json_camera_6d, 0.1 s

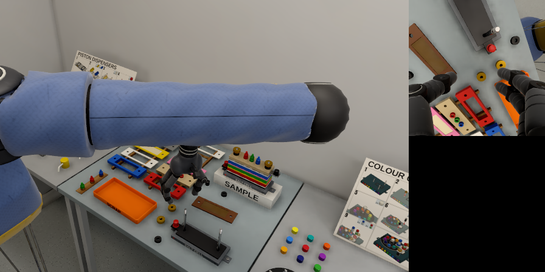R -77 200 1185, -14 83 54, -90 11 -41, 75, tips 0 -49 177, 15 48 178, -15 48 178. Base. Camera 948, 7 -82 -56
{"arm": {"position": [-0.077, 0.200, 1.185], "rotation": [0.403, 0.543, -0.736, -0.904, 0.114, -0.411], "gripper": 0.075, "thumb": [0.000, -0.049, 0.177], "index": [0.015, 0.048, 0.178], "middle": [-0.015, 0.048, 0.178]}, "base": [0.000, 0.000, 0.000]}

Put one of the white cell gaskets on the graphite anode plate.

{"arm": {"position": [-0.071, 0.179, 1.203], "rotation": [0.061, 0.569, -0.820, -0.990, -0.070, -0.122], "gripper": 0.076, "thumb": [0.000, -0.049, 0.177], "index": [0.015, 0.048, 0.178], "middle": [-0.015, 0.049, 0.178]}, "base": [0.000, 0.000, 0.000]}
